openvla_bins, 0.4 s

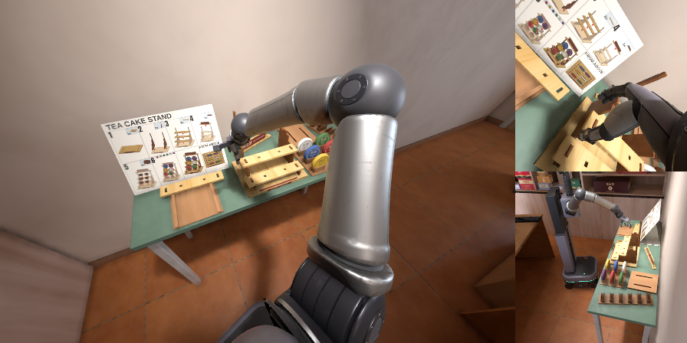R -88 -62 652, -1 69 72, -39 -67 63, 64, tips 13 1 105, 20 77 105, 6 77 105, -8 34 55. Base. Head -39 47. Camera 610, 0 -69 -73

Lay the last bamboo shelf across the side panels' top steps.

65 148 138 128 129 128 201 128 128 128 128 128 128 128 128 128 128 128 129 128 128 128 128 128
